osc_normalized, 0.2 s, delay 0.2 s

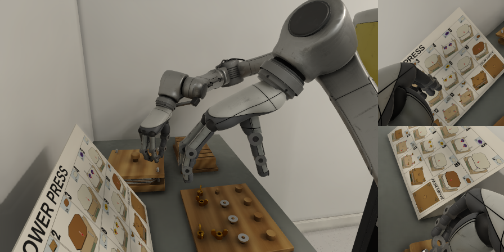R 661 -105 119, 0 0 -100, 60 80 0, 16, tips 16 34 134, 26 65 135, 6 67 135, -11 47 60. L 520 218 257, 0 0 -100, -100 0 0, 104, tips 9 10 133, 25 -112 135, 6 -113 135, -11 -113 131. Base. Camera 599 571 454, -5 -94 -33, -100 5 2

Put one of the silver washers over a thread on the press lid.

[-0.008, 0.002, -0.064, 0.000, 0.000, 0.000, 0.98, 0.000, 0.000, 0.000, 0.000, 0.000, 0.000, 0.000, 0.000, 0.000, 0.000, 0.000, 0.000, 0.000, 0.000, 0.000, 0.000, 0.000, 0.000, -1.00, 0.000, 0.000, 0.000, 0.000, 0.000, 0.000, 0.000, 0.000, 0.000, 0.000, 0.000, 0.000, 0.000, 0.000, 0.000]
